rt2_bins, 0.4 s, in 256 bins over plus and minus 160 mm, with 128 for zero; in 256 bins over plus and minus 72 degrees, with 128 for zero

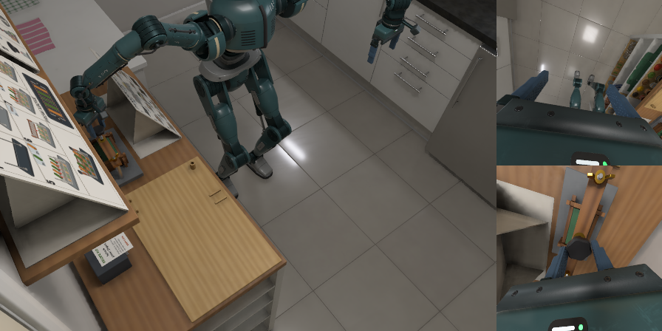R 25 -694 197, 0 0 -100, 41 -91 0, 45. L 540 209 391, 0 0 -100, 0 -100 0, 110. Base. Camera 1160 -959 1403, -44 39 -81, 65 76 1

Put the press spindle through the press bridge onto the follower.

0 127 128 124 128 128 128 174 128 128 128 128 128 128 0 128 128 128
